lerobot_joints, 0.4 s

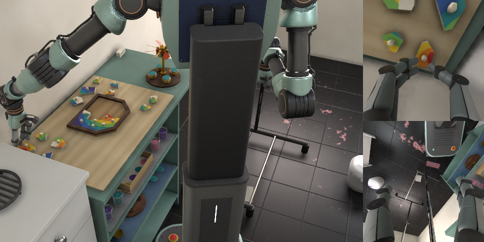R joints -29 2 127 2 -99 -89, 258 -242 969, 0 0 -100, 0 100 0, 126, tips 0 -75 146, 12 74 147, -12 74 147. L joints -16 53 47 72 -49 -58, 226 701 860, 6 6 -100, -96 27 -4, 19, tips 0 19 145, 12 -18 147, -12 -17 147. Torso joints 931. Base. Camera -1055 220 1955, 77 -9 -63, -10 -99 1
{"right_j1.pos": -28.8, "right_j2.pos": 2.0, "right_j3.pos": 127.4, "right_j4.pos": 1.8, "right_j5.pos": -98.6, "right_j6.pos": -88.7, "right_grip.pos": 100, "right_thumb_x.pos": 0.0, "right_thumb_y.pos": -74.9, "right_thumb_z.pos": 145.6, "right_index_x.pos": 11.5, "right_index_y.pos": 73.6, "right_index_z.pos": 146.7, "right_middle_x.pos": -11.5, "right_middle_y.pos": 73.6, "right_middle_z.pos": 146.7, "left_j1.pos": -15.6, "left_j2.pos": 53.2, "left_j3.pos": 46.8, "left_j4.pos": 72.5, "left_j5.pos": -48.6, "left_j6.pos": -58.1, "left_grip.pos": 15, "left_thumb_x.pos": 0.0, "left_thumb_y.pos": 18.6, "left_thumb_z.pos": 145.2, "left_index_x.pos": 11.5, "left_index_y.pos": -17.9, "left_index_z.pos": 146.5, "left_middle_x.pos": -11.5, "left_middle_y.pos": -17.2, "left_middle_z.pos": 146.7, "t1.pos": 931.3, "forward.pos": 0.0, "left.pos": 0.0, "turn_left.pos": 0.0}

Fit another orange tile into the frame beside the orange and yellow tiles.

{"right_j1.pos": -28.8, "right_j2.pos": 2.0, "right_j3.pos": 127.4, "right_j4.pos": 1.8, "right_j5.pos": -98.6, "right_j6.pos": -88.7, "right_grip.pos": 100, "right_thumb_x.pos": 0.0, "right_thumb_y.pos": -74.9, "right_thumb_z.pos": 145.6, "right_index_x.pos": 11.5, "right_index_y.pos": 73.6, "right_index_z.pos": 146.8, "right_middle_x.pos": -11.5, "right_middle_y.pos": 73.6, "right_middle_z.pos": 146.8, "left_j1.pos": -10.6, "left_j2.pos": 50.6, "left_j3.pos": 40.7, "left_j4.pos": 70.7, "left_j5.pos": -48.4, "left_j6.pos": -62.4, "left_grip.pos": 15, "left_thumb_x.pos": 0.0, "left_thumb_y.pos": 18.5, "left_thumb_z.pos": 145.1, "left_index_x.pos": 11.5, "left_index_y.pos": -18.5, "left_index_z.pos": 146.5, "left_middle_x.pos": -11.5, "left_middle_y.pos": -16.9, "left_middle_z.pos": 146.7, "t1.pos": 931.3, "forward.pos": 0.1, "left.pos": 0.0, "turn_left.pos": 0.0}
